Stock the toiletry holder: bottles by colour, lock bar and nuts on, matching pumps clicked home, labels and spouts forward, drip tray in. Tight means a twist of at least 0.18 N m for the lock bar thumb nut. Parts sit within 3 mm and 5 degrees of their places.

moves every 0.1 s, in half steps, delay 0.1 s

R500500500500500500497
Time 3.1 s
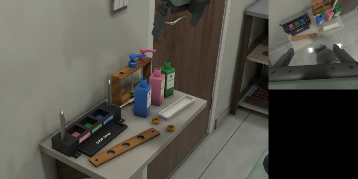C529 R525583476481592535582496556110e626540454

R501504507499508499500
R504510518493520496492
R505520535486536494500
R509530551480554492491
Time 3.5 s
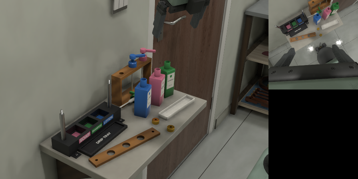C529 R526584479486593533588496548102e625540454

R509534559474564492500
R508536561472568495493
R508536561472570500500
R506536562472572503494
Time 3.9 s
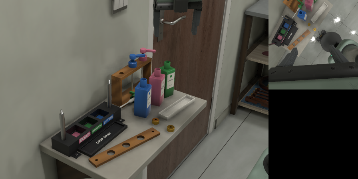C529 R528592492503599516600497501089e614539455

R505534564470572507500
R502534564472570512493
R499534564475570514500
R498534565478570517494
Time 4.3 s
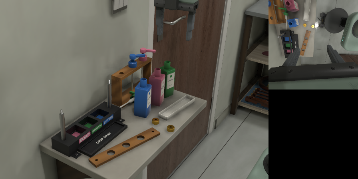C529 R529599505498600493586498449076e606539459

R496534567480570520500
R496532567483570523494
R495532568488570524500
R497532569490568527494
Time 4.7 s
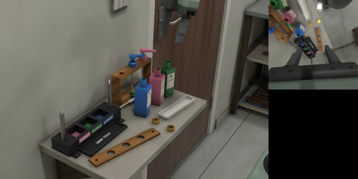C529 R528606518479597485553498415064e603540462

R497530569495566528500
R497528572497566528495
R497526569500564525500
R498526568505560524500
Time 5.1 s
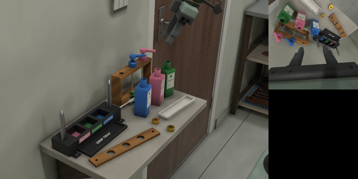C529 R527614536453588500498499400053e604540464

R499522555506550520500
R500514540506534514500
R500506520504518507500
R501502507501508501497
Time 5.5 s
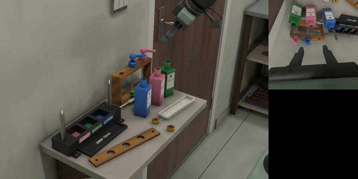C529 R527618547445581520466500406053e605540463

hold
hold
R499500499
hold
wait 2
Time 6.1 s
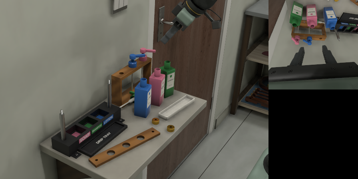C529 R527618547445581521464500407050e606540463

R500504500
R500518500e500516500
R500534500e500534500
R500544500e499542501
R500550500e496542501
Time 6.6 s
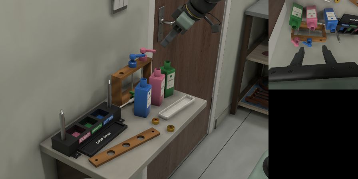C529 R527622547445581521464500407050e606543463

R500548500e497542500
R500544500e500542500
R501540501e501542501
R500540500e500542500
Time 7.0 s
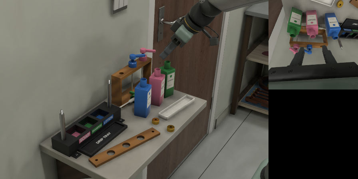C529 R527632547445581521464500407050e605552464

R500540500e501542499
R499532499e504542499
R501518501e506532497
hold
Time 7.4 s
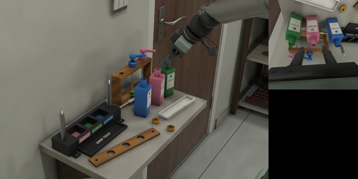C529 R527641547445581521464500407050e605562463

hold
hold
hold
hold
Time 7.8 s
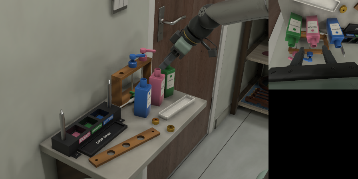C529 R527641547445581521464500407050e606563463

R493512501
R484522504
R479532507
R477536509500498503500
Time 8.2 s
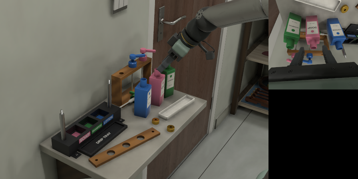C529 R525645548445581521464500407050e604564464

R479532507
R486524506500500500465
hold
hold
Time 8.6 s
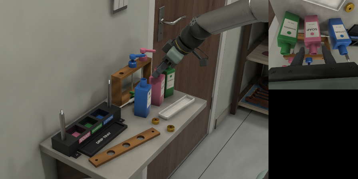C529 R521651549444581520465500406032e598565468

R500498500
hold
R500498500500500500493
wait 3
R500482500
R503468497
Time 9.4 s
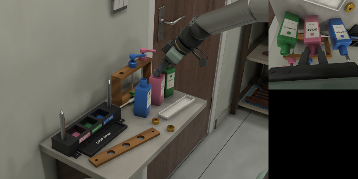C529 R521651549445581520465500406022e598565468

R508464483
R514468466501502501500
R522476438501504501500
R527486418500506500500
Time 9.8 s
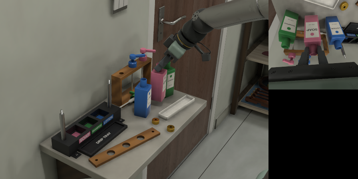C529 R522645547445581521465500406022e604564464

R520492405
R506492402497504500500
R483492405499506501500
R464490411500506500500
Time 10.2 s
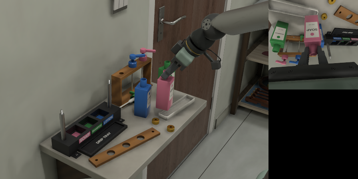C529 R526642526445580523461500408022e620563453

R444490420499506499500
R431490427499506501500
R426490430499506501500
R426490433500504500500
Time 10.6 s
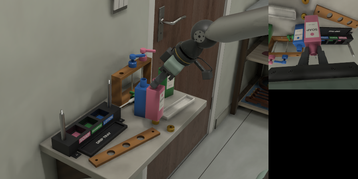C529 R515640508447581526457500410022e620563449

R423490436500504500500
R419490443499506501500
R412490453499506501500
R406492464499506501500
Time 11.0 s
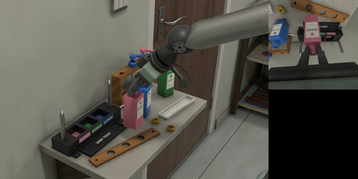C529 R498638494448581528453500412022e611563452

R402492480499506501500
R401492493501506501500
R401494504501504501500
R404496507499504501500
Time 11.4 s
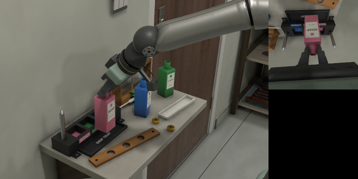C529 R477636489449581530449500414022e593565461

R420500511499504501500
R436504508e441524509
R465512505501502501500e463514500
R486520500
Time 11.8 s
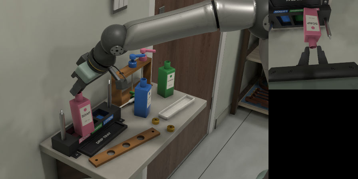C529 R459636491450581531447499415021e577571467

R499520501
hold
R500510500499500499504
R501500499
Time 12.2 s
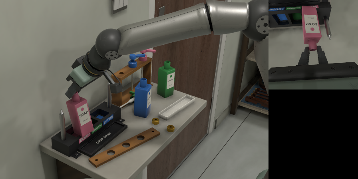C529 R456639492450580532446500416021e574572467

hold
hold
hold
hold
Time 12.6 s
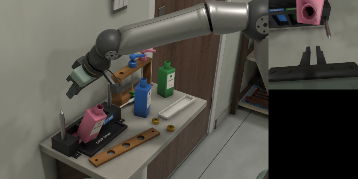C529 R457639491450580532446499416015e574572467

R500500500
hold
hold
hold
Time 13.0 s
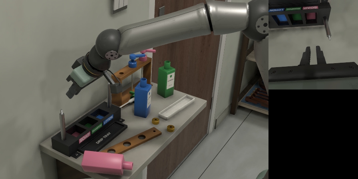C529 R457639491450580532446499416015e574572467

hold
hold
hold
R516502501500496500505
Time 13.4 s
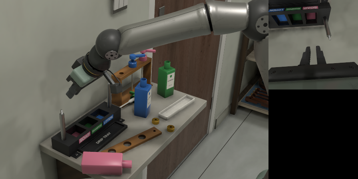C529 R457639491450580532446499416015e574572467

R535504501500492500518
R558506501500488500500
R576508499500482500512
R585508502500480500500
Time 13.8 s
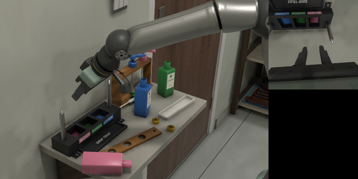C529 R464640491448580529451500413033e581569466

R579508502500482500505
R561508501501488499500
R540506500501492499500
R517504500
